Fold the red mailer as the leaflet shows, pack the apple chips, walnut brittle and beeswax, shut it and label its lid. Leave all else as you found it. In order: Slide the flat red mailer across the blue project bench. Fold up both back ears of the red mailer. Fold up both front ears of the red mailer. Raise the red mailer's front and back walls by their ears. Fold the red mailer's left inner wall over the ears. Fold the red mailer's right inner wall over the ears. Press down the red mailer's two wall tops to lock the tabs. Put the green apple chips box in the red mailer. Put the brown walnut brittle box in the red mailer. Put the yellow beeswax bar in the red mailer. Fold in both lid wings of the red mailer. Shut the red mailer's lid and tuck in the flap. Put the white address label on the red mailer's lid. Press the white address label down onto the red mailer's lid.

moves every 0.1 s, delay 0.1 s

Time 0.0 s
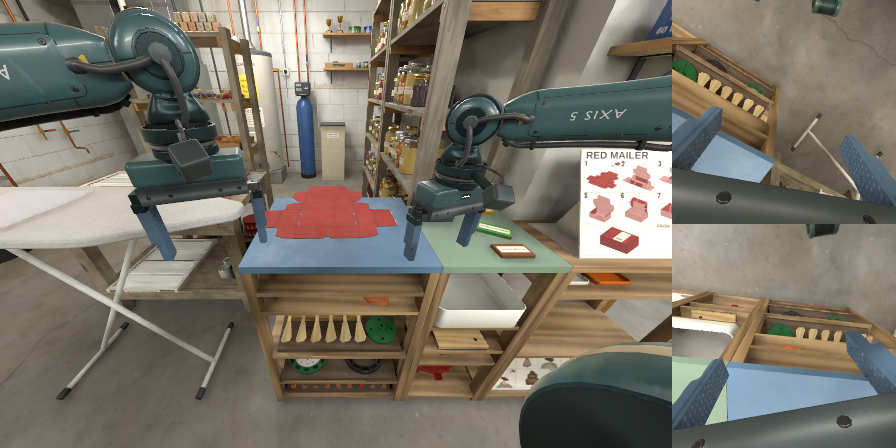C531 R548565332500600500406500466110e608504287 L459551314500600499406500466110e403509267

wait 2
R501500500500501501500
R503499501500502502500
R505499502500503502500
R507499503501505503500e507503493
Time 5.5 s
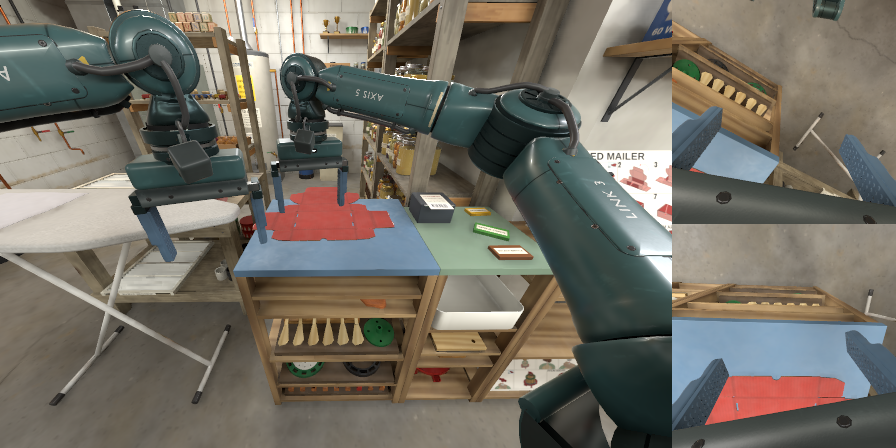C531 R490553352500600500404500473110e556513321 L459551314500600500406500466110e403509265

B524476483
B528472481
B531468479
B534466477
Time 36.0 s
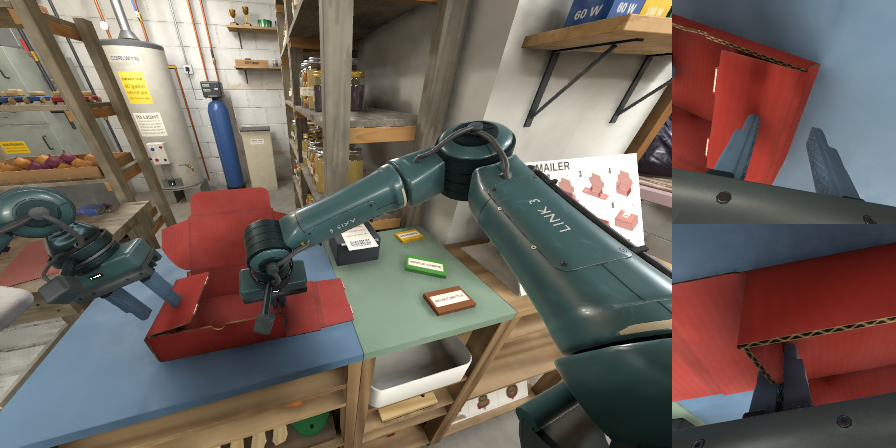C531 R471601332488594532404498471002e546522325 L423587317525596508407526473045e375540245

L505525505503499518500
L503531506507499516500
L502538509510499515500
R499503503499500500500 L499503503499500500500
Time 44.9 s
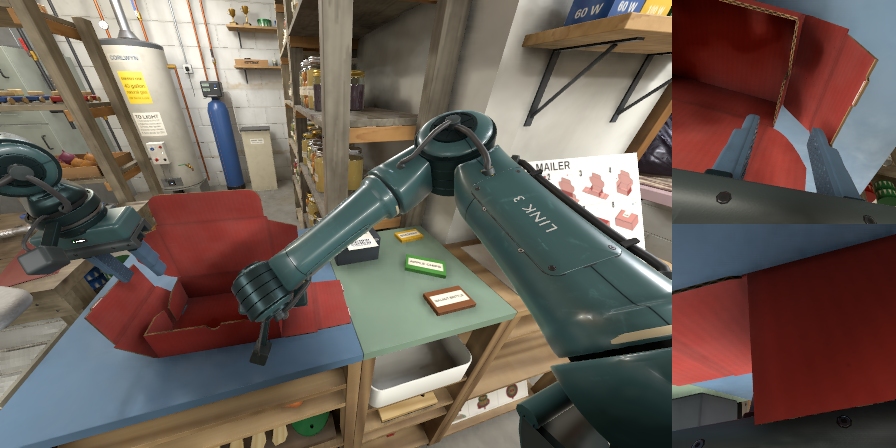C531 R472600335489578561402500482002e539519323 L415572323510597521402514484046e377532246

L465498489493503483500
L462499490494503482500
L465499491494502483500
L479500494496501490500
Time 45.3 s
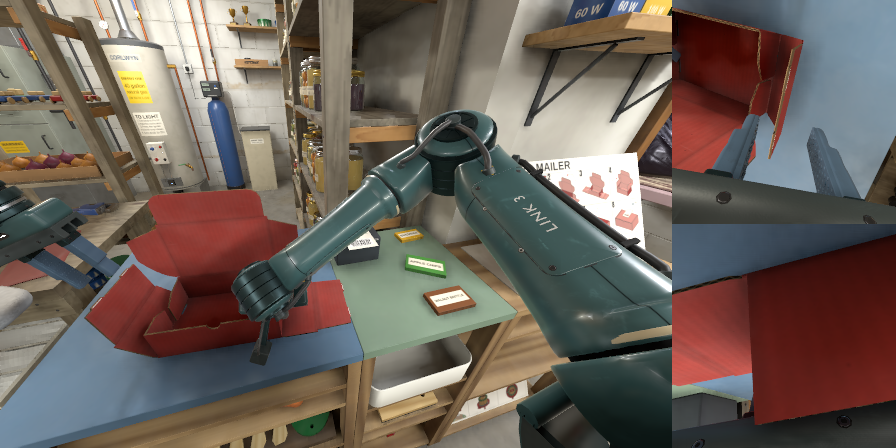C531 R472600335489578561402500482002e539519323 L398570318540591508410541484046e373536240

hold
hold
L500501501
hold
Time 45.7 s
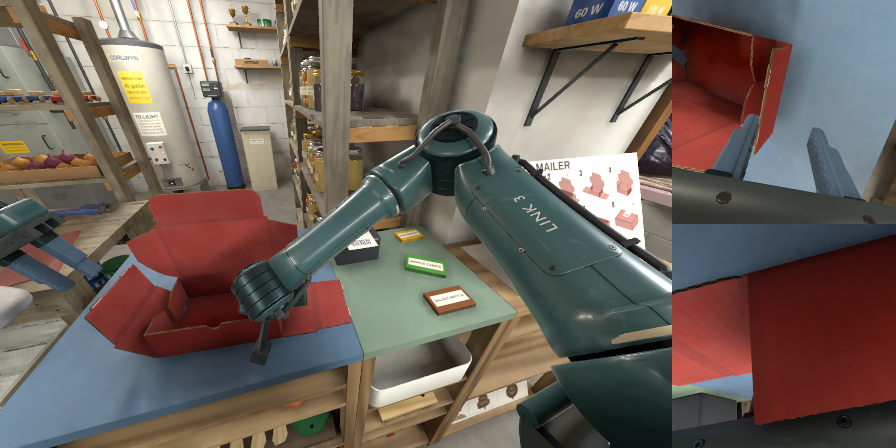C531 R472600335489578561402500482002e539519323 L397570317542590507411543484046e373537240

hold
hold
L499502502
hold
L500501501
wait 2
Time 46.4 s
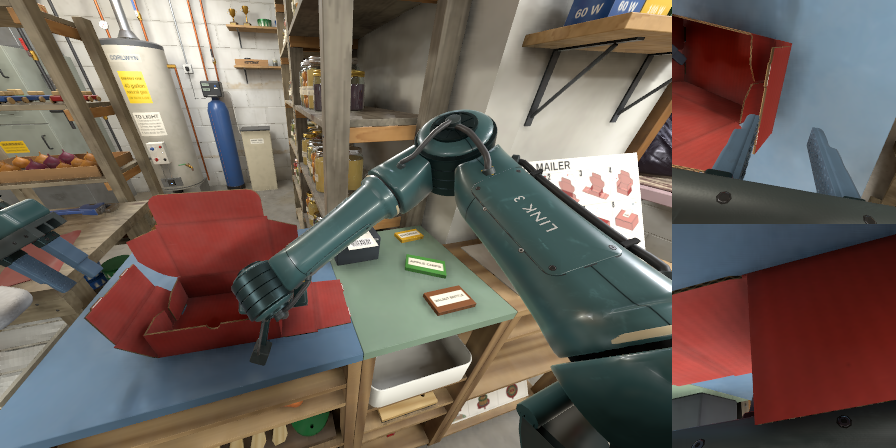C531 R472600335489578561402500482002e539519323 L397570317542591507411542484046e373537240

L496518498501500494500
L495535496502500488500
L502534499502499488500
L515523503502499491500
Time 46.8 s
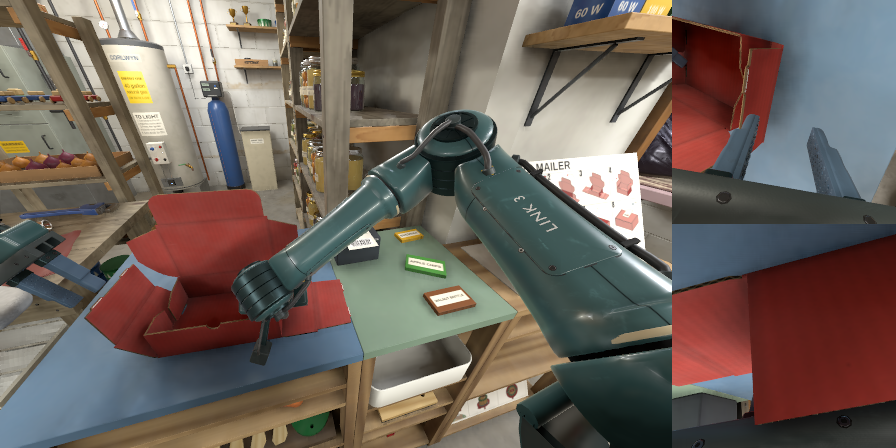C531 R472600335489578561402500482002e539519323 L396579316552585509416552485046e372541238

L526511506501500496500e501503502
L530502507
L531498506499500502500
L539501506499502503500
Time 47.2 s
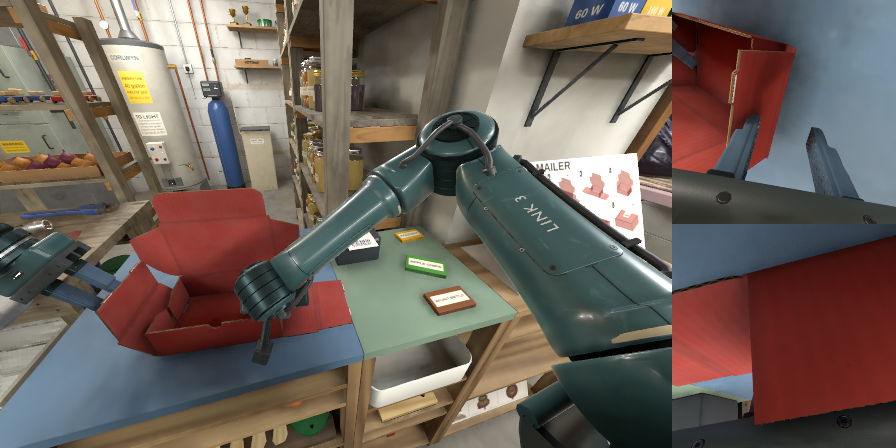C531 R473600335488578561402499482002e541519323 L405582318555583511419556483044e372543238

L545507507498503507500
L536514507497501513500
L526515505496500516500
L520517504496500518500
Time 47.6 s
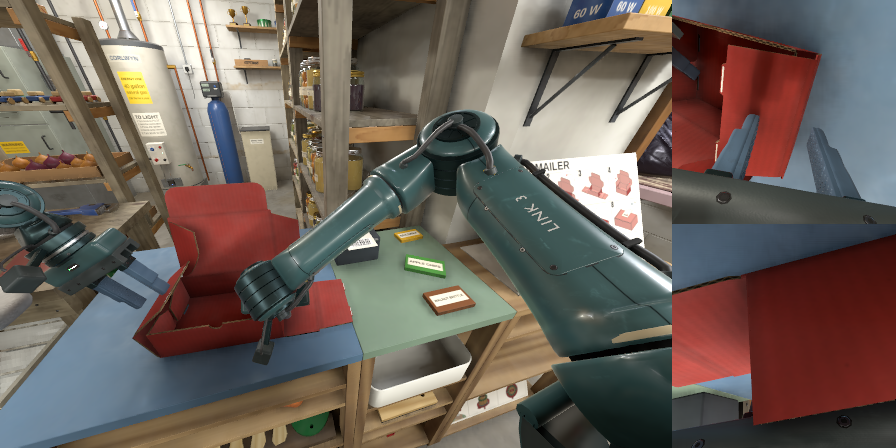C531 R472600335488578561402500482002e539519323 L421585321541591507411542483046e375541246

L512514503496500519500
L507511502497500519500e513486521
L503511502499500516500e510489515
L500509503501500512500e506492508
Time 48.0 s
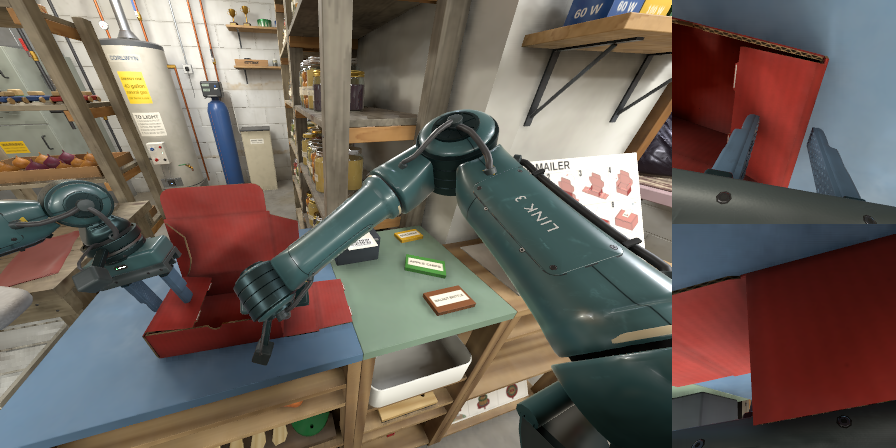C531 R472600335488578562402500482002e539519323 L425589321515599504403516483046e380536254

Le503497504
L499504502500500502500
hold
hold
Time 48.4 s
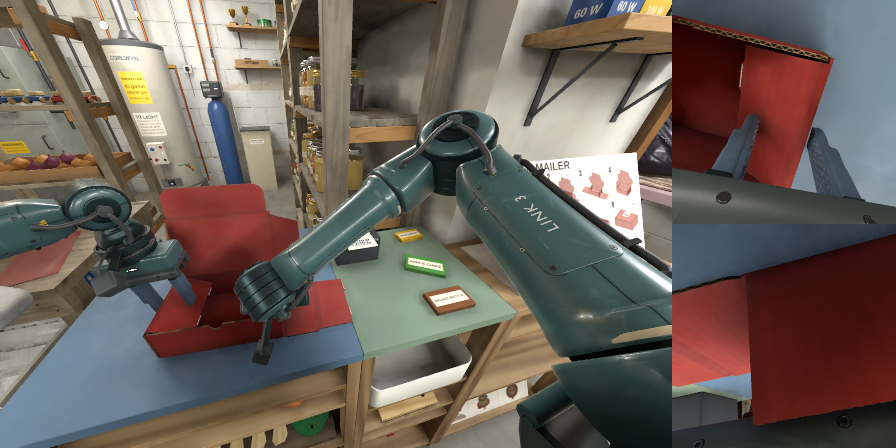C531 R472600335488578562402500482002e539519323 L425590322510599505402511483046e381535255

L498508503506499505500
L497513506512498510500
L497515508515499510500
L496514509516499509500
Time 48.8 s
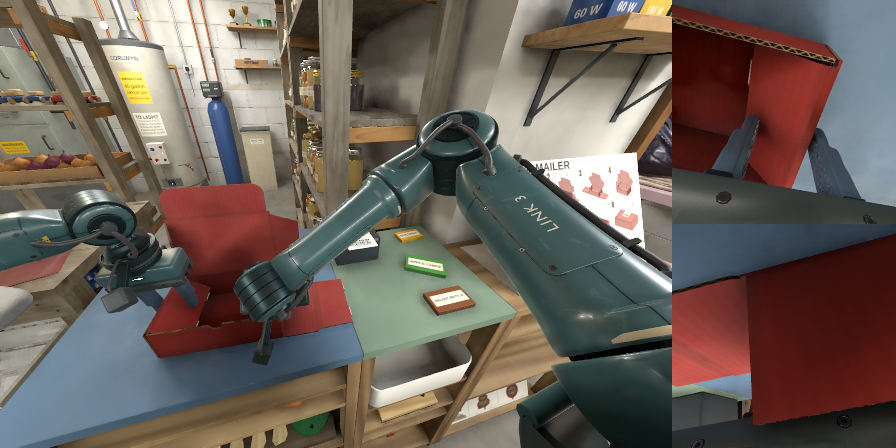C531 R472600335488578562402500482002e539519323 L425593323501598517402504482046e380535254

L496512508516499507500
L496509507516500504500
L497505506515500503500
L497502506512500503500
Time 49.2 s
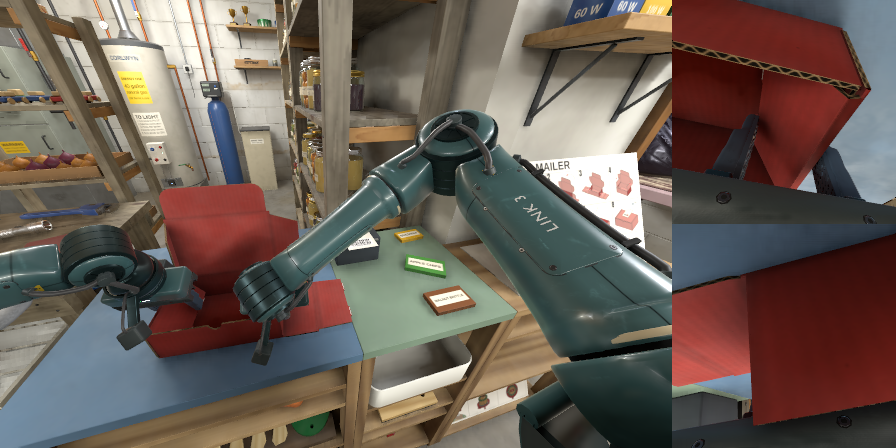C531 R472600335488578562402500482002e539519323 L424597326493591541402500482046e377538250

L498501504507500501500
hold
hold
hold
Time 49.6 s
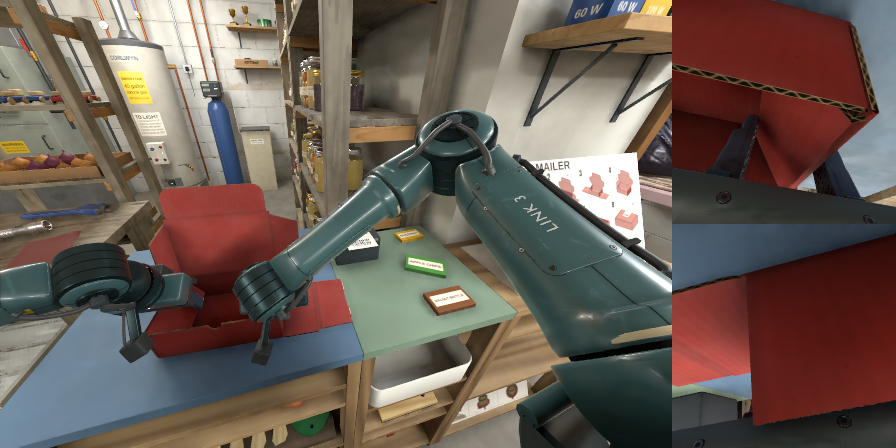C531 R472600335488578562402500482002e539519323 L424597327492587549402501482046e376539247

L494501504507500502460
L490501505513500503460
L489501503509499502460
L490501501503500501466
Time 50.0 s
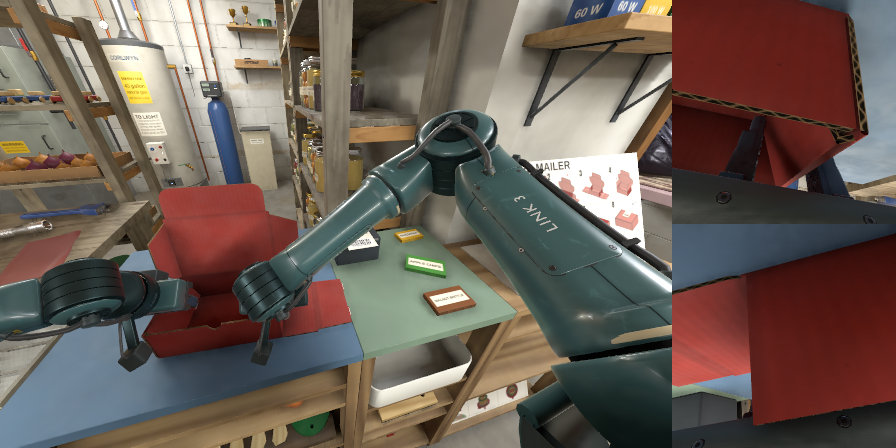C531 R472600335488578562402500482002e539519323 L421597328489580559402500482025e374541243

L494501500501500500500
L497500500
hold
hold
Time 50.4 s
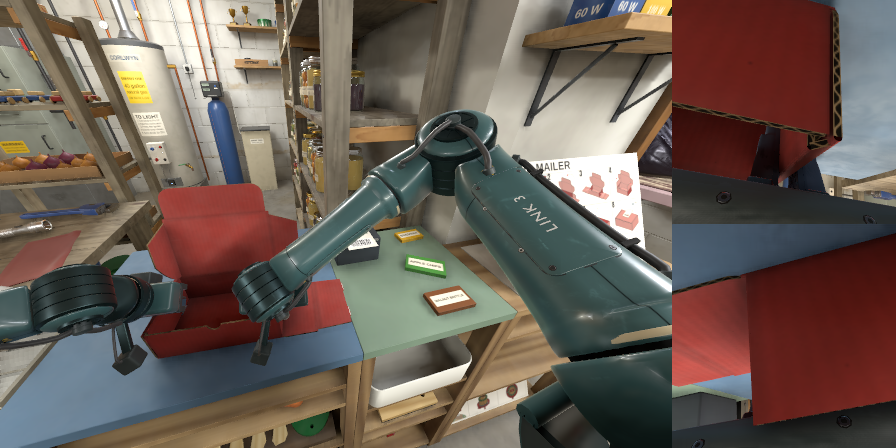C531 R472600335488578562402499482002e539519323 L419597328488579560402500482008e374541242

hold
hold
hold
L500499501
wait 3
R500501502501501499540 L500503500
R500493501499501499540 L500505500
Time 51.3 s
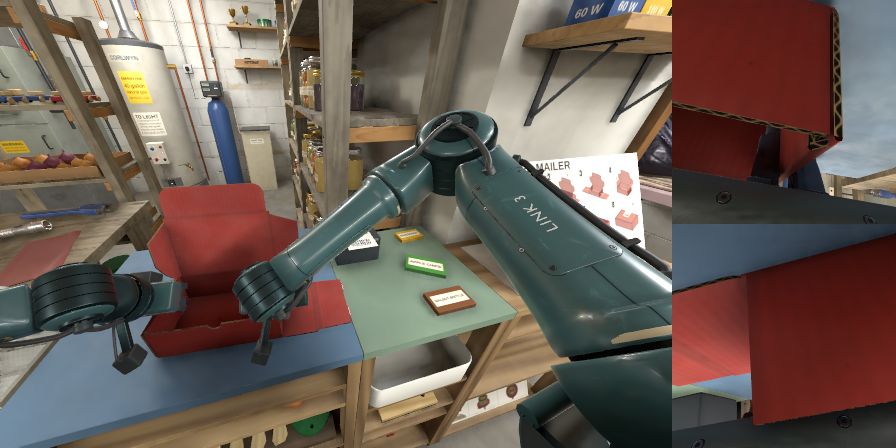C531 R472600335488578562402499482002e539519323 L419597328488579560402499482008e374541242

R501479500494500499540 L500505500
R503470499488500498533 L500505500
R507468498484500498500
R512470498483499500500 L499505500500500498500
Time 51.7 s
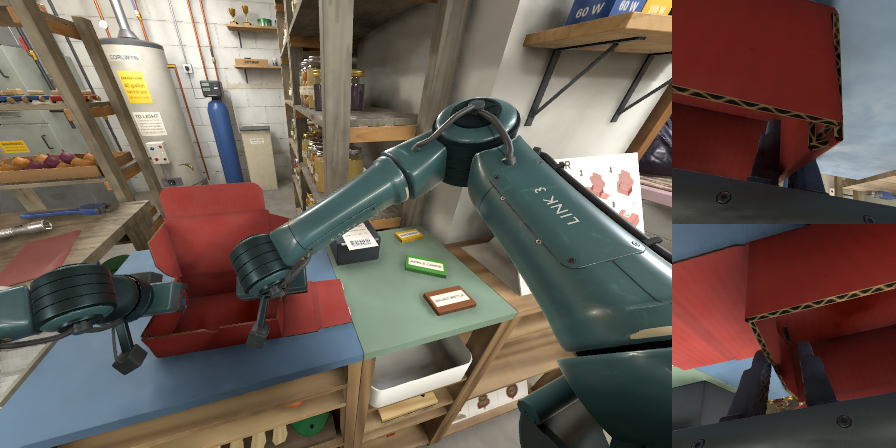C531 R472592335490584554402500482031e544515322 L419597328489579560402500482008e374542242

R525475499483498504500 L499505500500500496500
R538482500484498507500 L499505499501500495500
R546490502485497508500e569512493 L499505499501500494500
R548495503486497509500e568518487 L499505500501500493500
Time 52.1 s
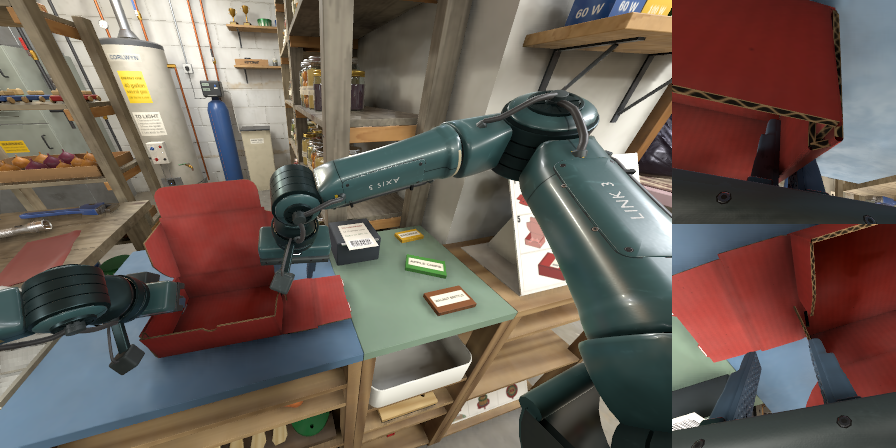C531 R486580334483595527403488481046e573516320 L419597328494579561402506482008e372542239

R549502505486498507500e562524484 L499505500501500493500
R548509507485498506500e552527482 L499505499501500493500
R545515508485498504500 L499505499501500493500
R539519507487498503500 L499505499501500494500
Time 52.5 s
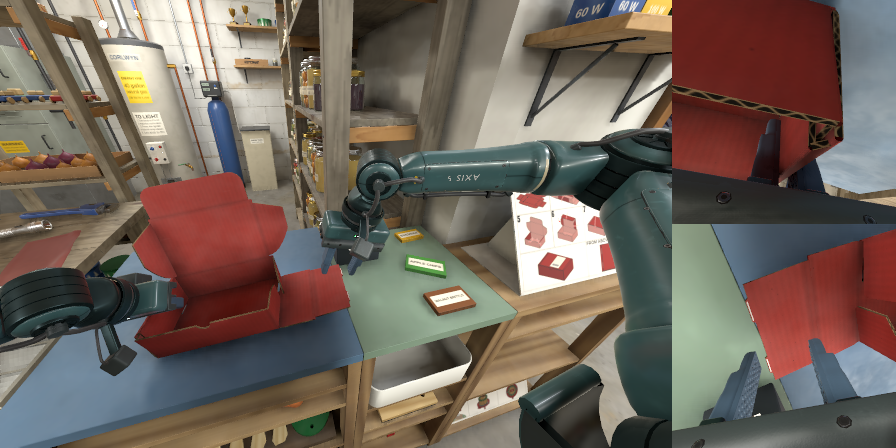C531 R505581336472596508405474481046e593524314 L419597328501578562403515482008e371543236

R523523504492498501500
R505523501496499500500 L500505500500500498500
R490514499
R483504498500500500500
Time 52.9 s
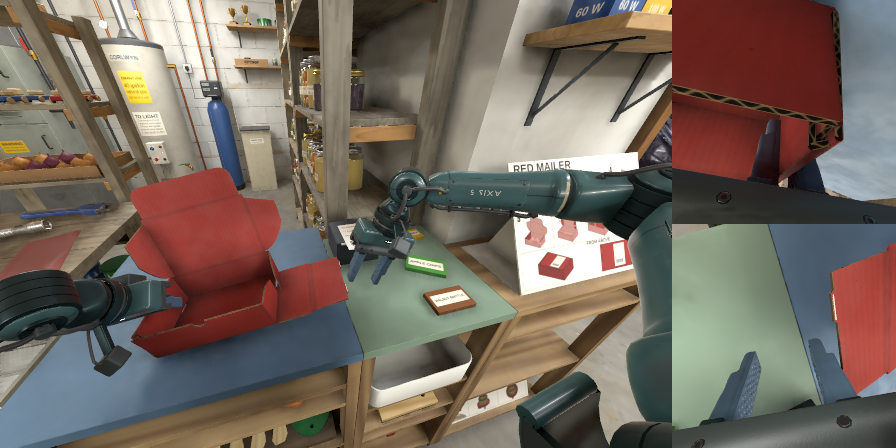C531 R515590337469595494407469483046e601532311 L418597328506578563404521483008e371544234

R484494498500501504500
R489487499499501509500
R491484499498500514500
R489485498497499515500e512505492
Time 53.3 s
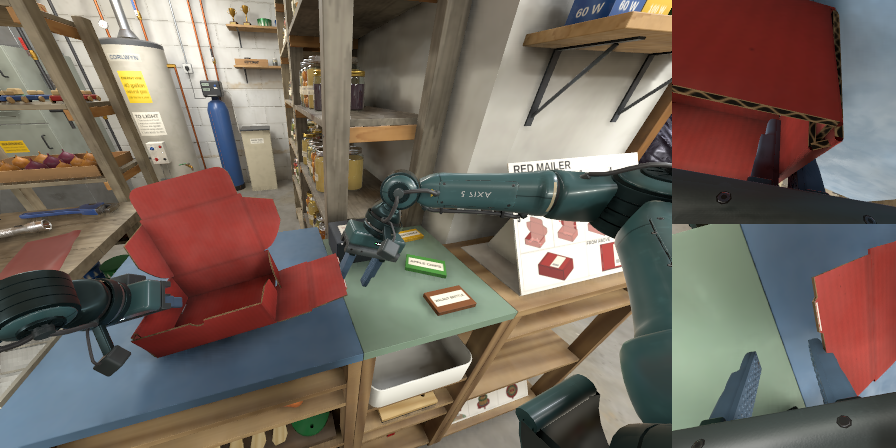C531 R509588336461592493410460484046e601533311 L418597328506578563404521483008e371544233

R485486497497500514500e508504495
R480487497497500514500e502504499
R475493496497500515500
R471500496497500515500
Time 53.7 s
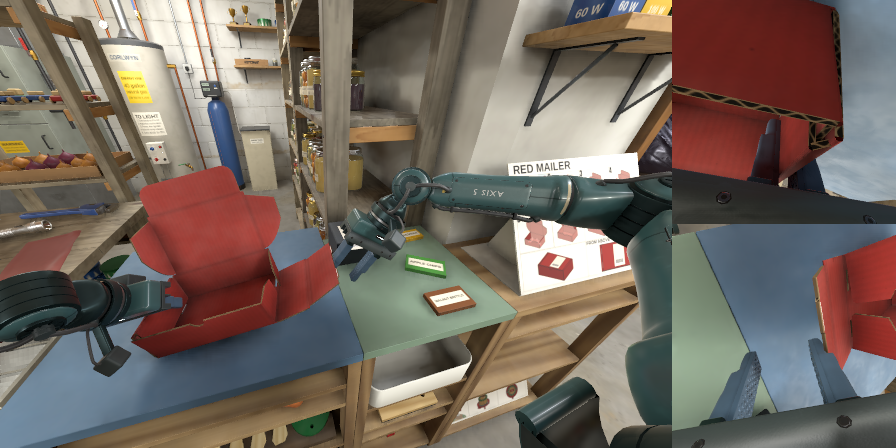C531 R503582335444582489419443486046e603534310 L418597328506578563404522483008e371544233

R472508495497500515500
R473516495497500515500
R477517495497500513500 L507505500
R479515496498500510500
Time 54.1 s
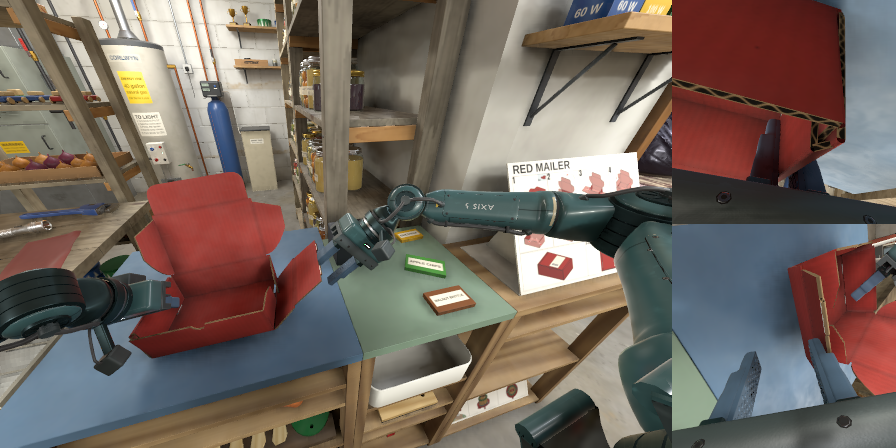C531 R492583334425565487436424488046e602541312 L416597328500578562403515481009e371543235

R479510496498500507500
R479503496499500504500
R483490496
R487480497500499500500e491488506
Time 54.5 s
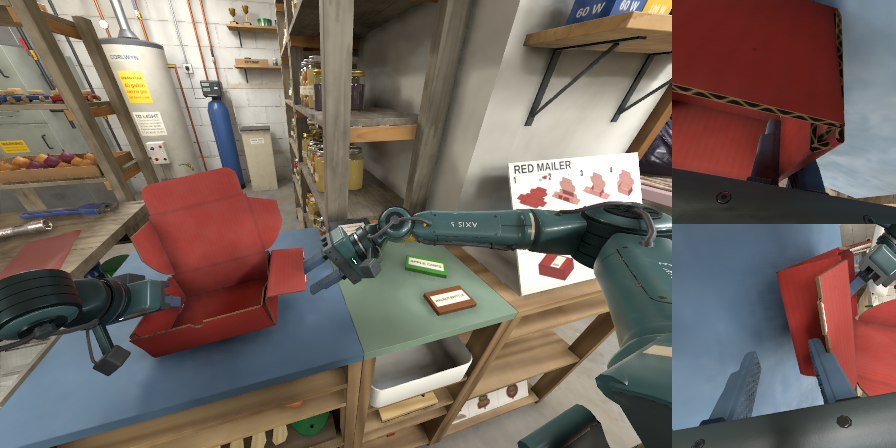C531 R483586332417554485446416490046e599546314 L417597328504578563404520482008e371544234

R489482498e493489505 L504505499500500500500
R491491498e491491505 L505505500499500501500
R492501498e493496505 L505505500499500503500e503498507
R492507498500500498500 L505505500499500503500
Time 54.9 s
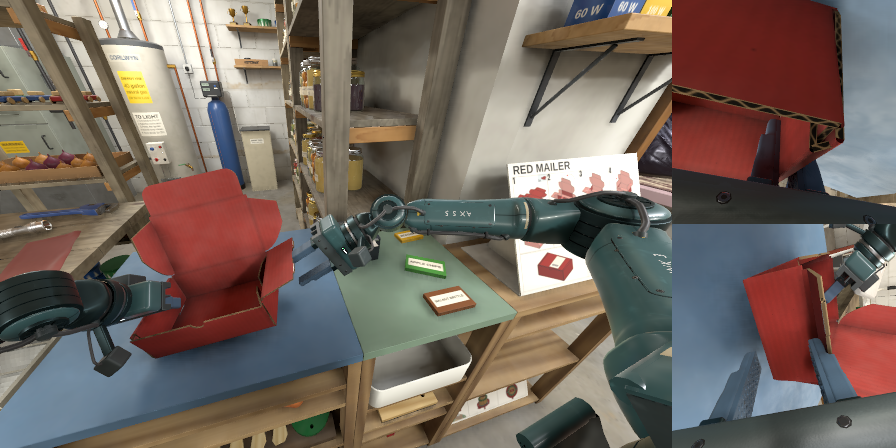C531 R479578331417553485448415490046e596542316 L417597328503578563403518482008e371544234

R490510497500500494500 L506505500499500505500
R488513497501500489500 L506505500498500506500
R486515495503499485500 L507505500498501506500
R488516497503499482500 L504505500498500506500
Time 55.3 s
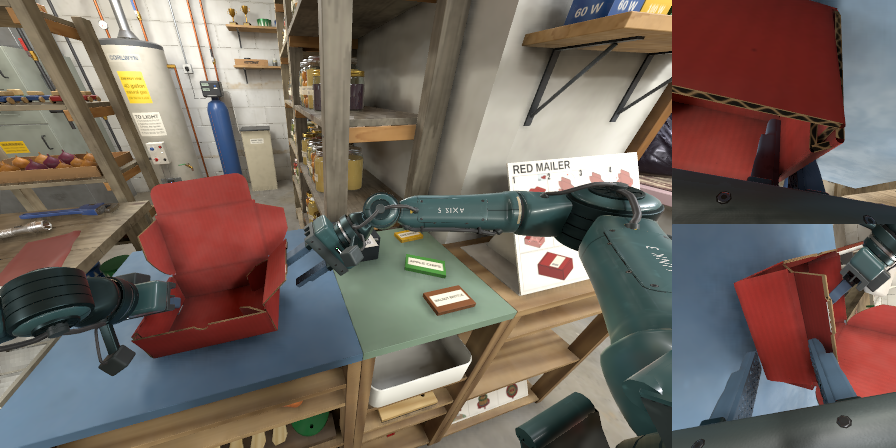C531 R476582330423562486439422490046e589537320 L418597328495579561402508482008e373542239

R493513499503500481500 L503505500498500505500
R493510499504500480500 L503505500499500504500
R492506499504500480500 L503505499499500502500
R491505498504500481500e460473504
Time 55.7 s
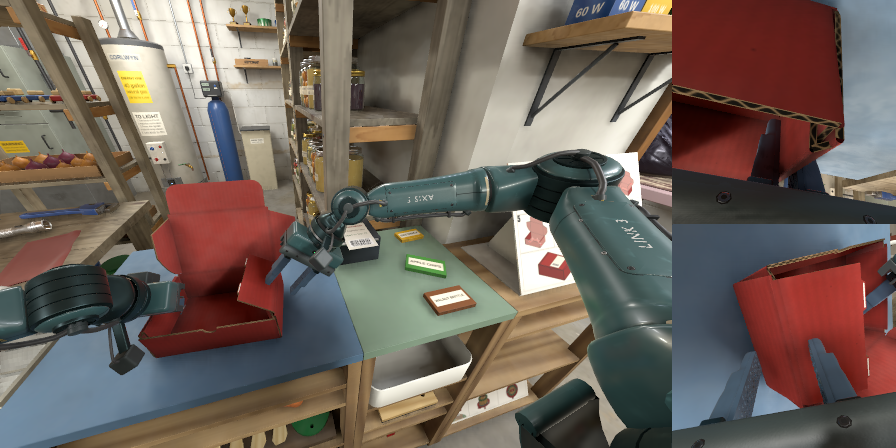C531 R473586330443582490420442486046e574526323 L419597328489579560402500482008e374541242

R491505498503500481500e457476502
R492505498503500480500e456480500
R494506499503500480500e457484498
R495506500504500481500
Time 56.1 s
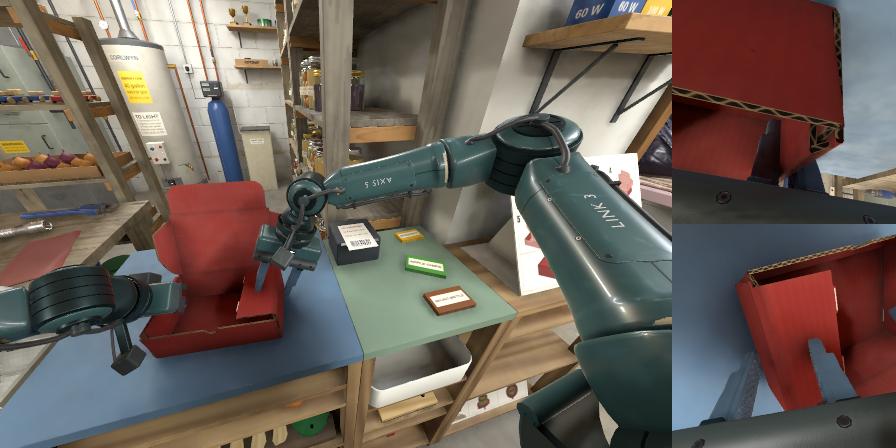C531 R469588329469595494407468483046e556517323 L419597328489579560402500482008e374541242

R497511502508501483500
R499516504512501486500
R500517506515501490500
R500516507517501494500
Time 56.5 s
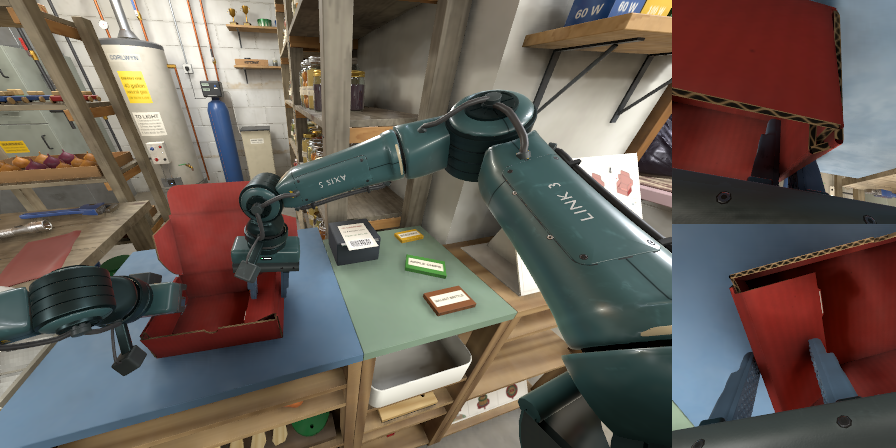C531 R468592330490599505402491482046e545513321 L419597328489579560402500482008e374541242

R499512508519501498500
R499508508519500501500
R499505508519500503500e486484486
R499502508517500504500e486485486
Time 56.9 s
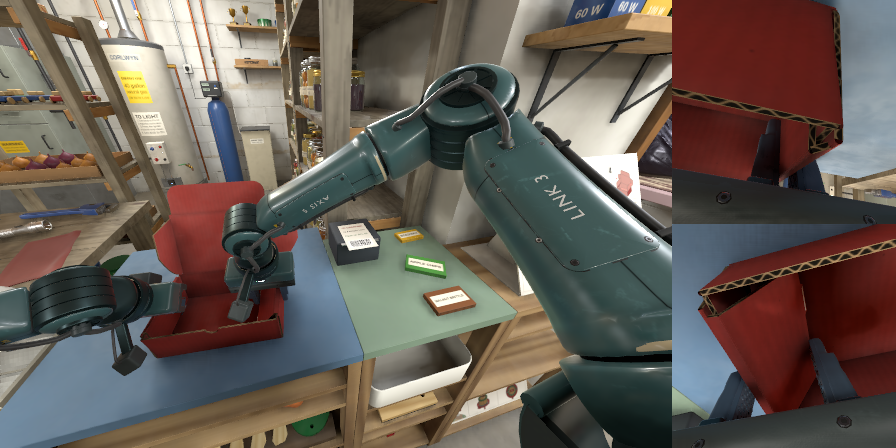C531 R467597333494593536402500482046e534506315 L419597328489579560402500482008e374541242

R499500505510500502500e491492492
hold
R500500501501501500500
hold
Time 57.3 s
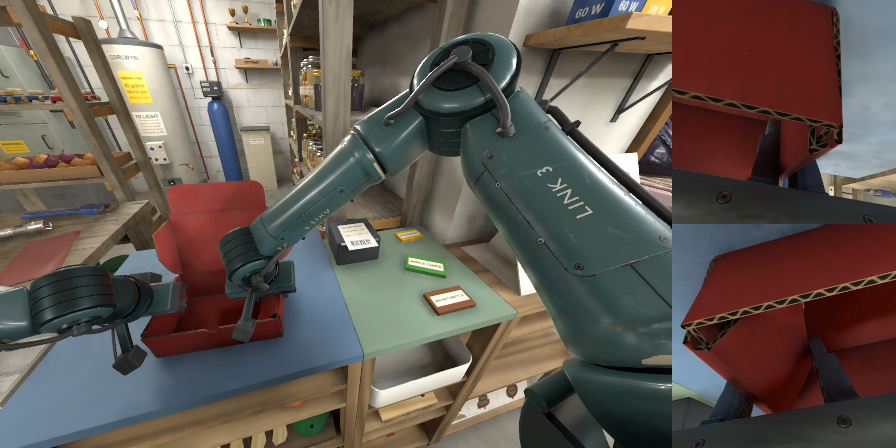C531 R467597335491588547402500482046e532504313 L419597328488579560402500482008e374541242

R500501500500500500500 L501505499
hold
R500501501501500500490
R503501505508500501490
R506500508514500502490e495498497
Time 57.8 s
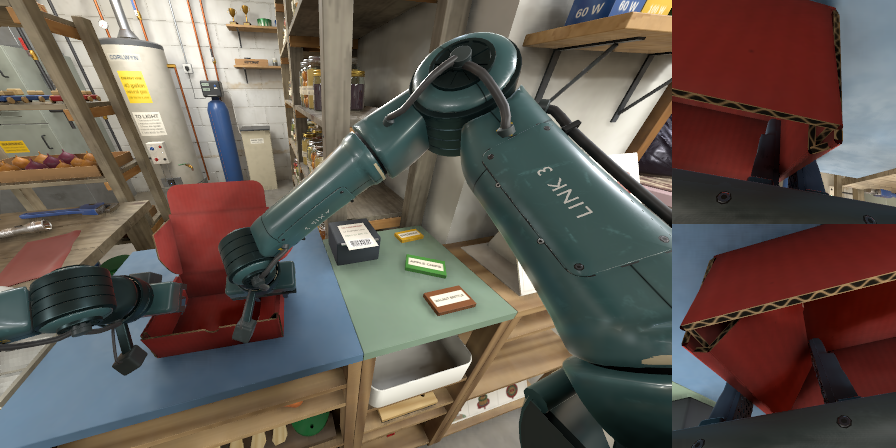C531 R467597335491587548402500482044e532503313 L419597328489579561402500482008e374541242

R507500506511500502490e501503503
R508501504504501501490e507505506
R505500502501501500490e506503504
R502500501500500499475e502501501
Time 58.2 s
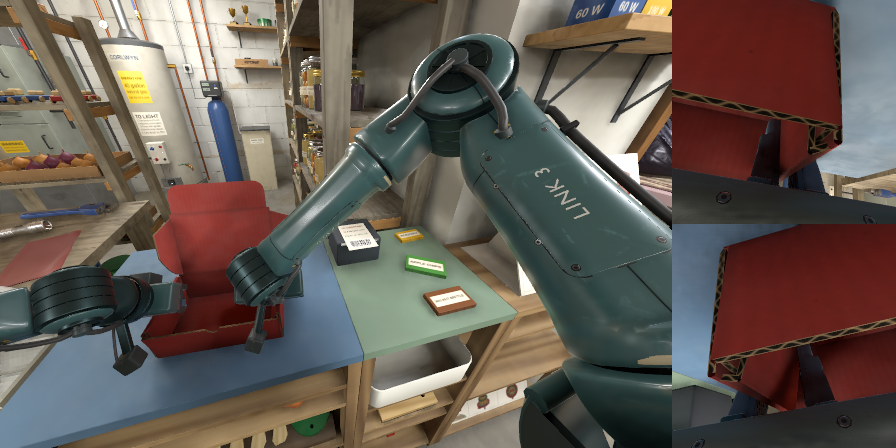C531 R470597337489579560402499482025e533504313 L419597328489579561402500482008e374541242

hold
hold
hold
R498500500500500500497 L501503498499500499508
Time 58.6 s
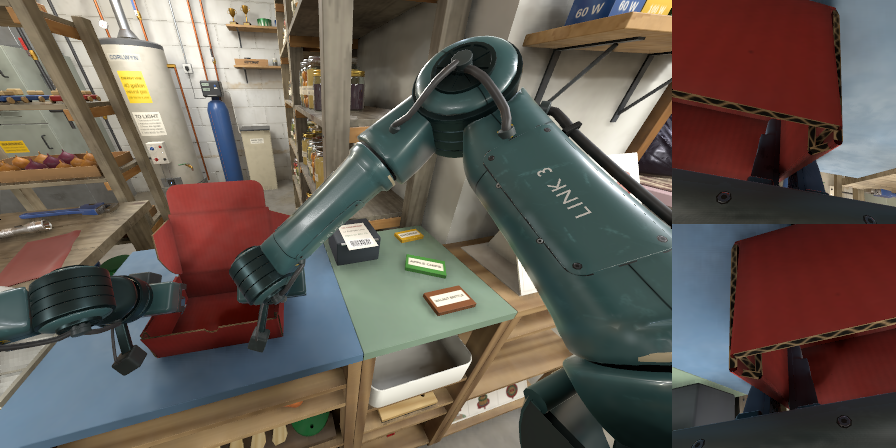C531 R471597337489579560402500482008e533504314 L419597328489579561402500482008e374541242

R498500501500499500500 L501501497498499499500
R497500504500496501500 L501500495499496500500
R496501506500494501500 L502500493499494500500
R497504504500496500500 L502505495499496499500
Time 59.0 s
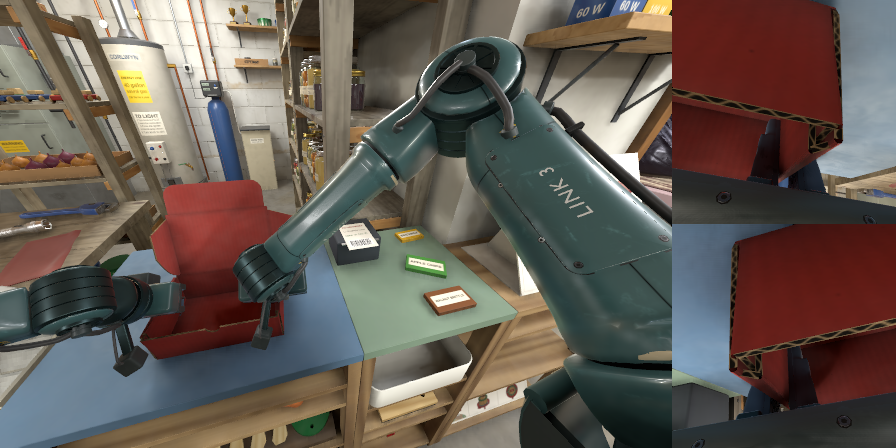C531 R470597338485579559403500476009e535504314 L419597326485579559403499476009e374541242

R498509501 L502511498
R498517500500500500508e497515508 L502518499499500499508
R498524500e498524513 L502525499
R499526500499500500508e497522511 L502523499
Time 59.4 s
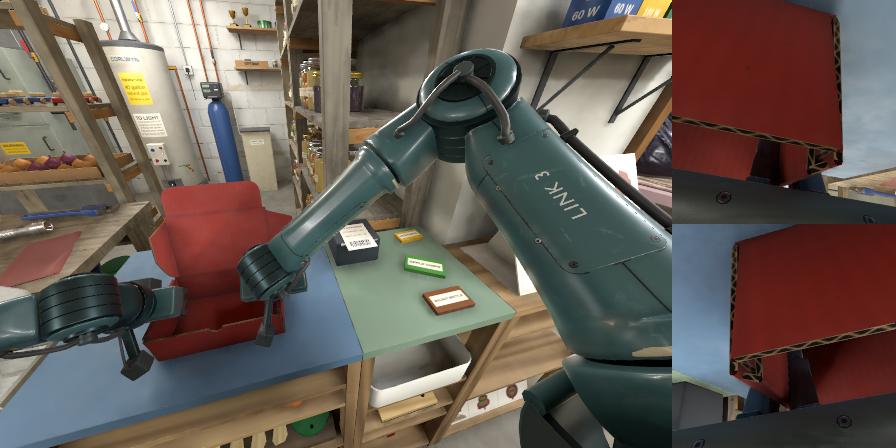C530 R470599339485579559403501475009e535506316 L419599327484578560403499475009e374542243

R498518501
hold
R498516502
hold
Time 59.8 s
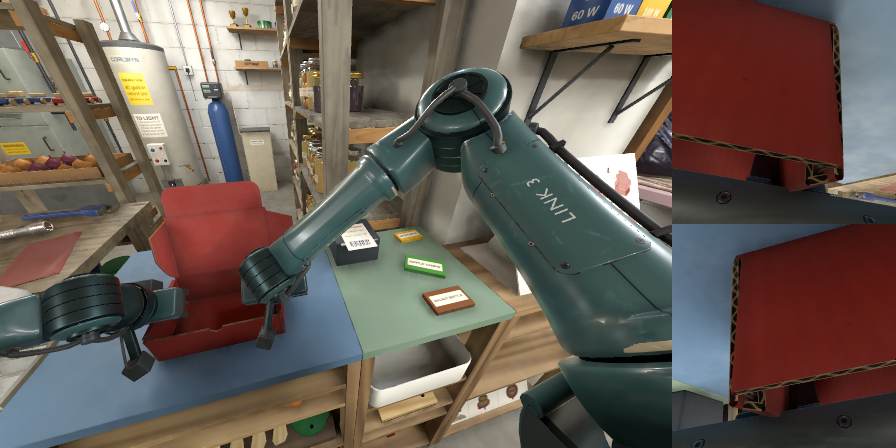C530 R470600339485580558403500475009e536509319 L419600327484580558403500475009e374543244

hold
hold
hold
hold
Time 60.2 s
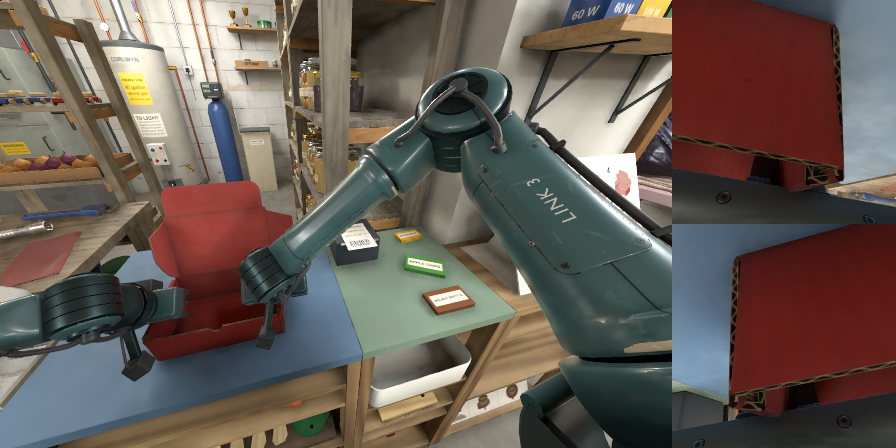C530 R470600339485580558403500475009e536509319 L419600327484580558403500474009e374543244

hold
hold
hold
hold
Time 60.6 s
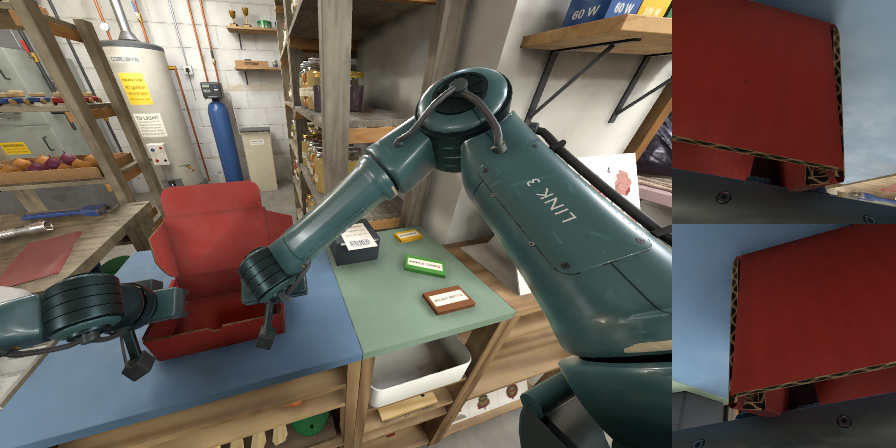C530 R470600339485581557403500475009e536509319 L419600326484580558403500474009e374543244

hold
hold
hold
hold
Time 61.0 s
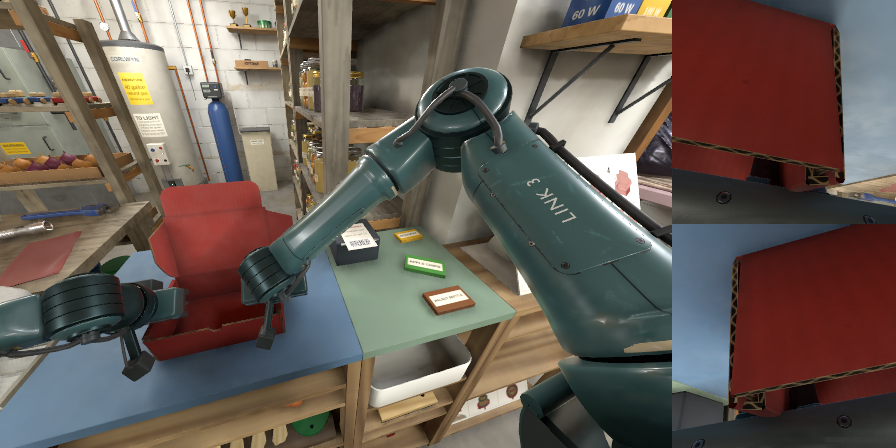C530 R470600339485581557403500475009e536509319 L419600326484580558403500474009e374543244

hold
hold
R498517502502500501515 L501518501501501500515
R498519502 L501519501
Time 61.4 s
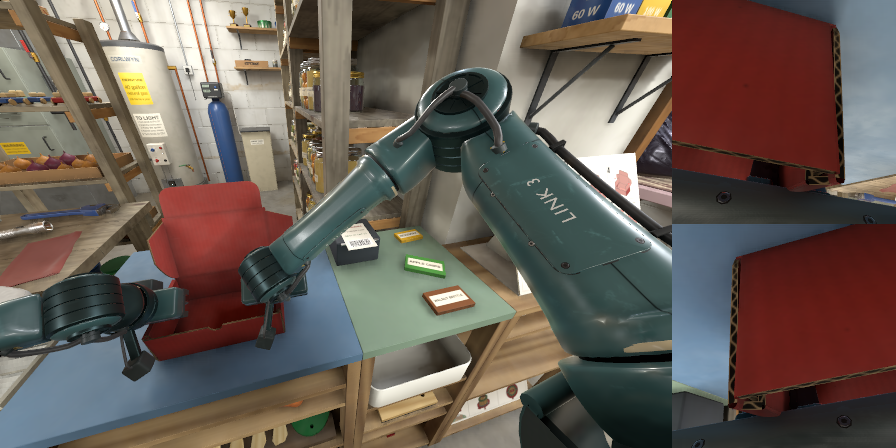C530 R470600339485581557403500475012e536510319 L419600327484580558403500474012e374543244

R498520503 L501520501
R499521503
hold
R500517503 L499517501
